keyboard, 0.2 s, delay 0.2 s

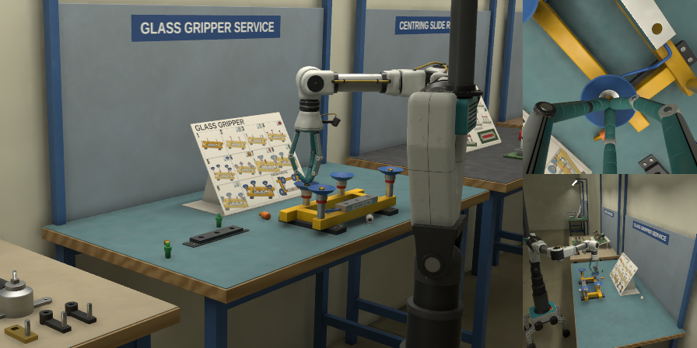R 144 493 2231, 0 100 0, -36 0 -93, 1, tips 0 -7 200, 5 3 200, -7 4 200. Base. Camera 618, 0 21 98, 100 -2 0

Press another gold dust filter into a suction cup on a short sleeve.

> d1 f7 x1 index -1 -1 0 middle -1 0 0
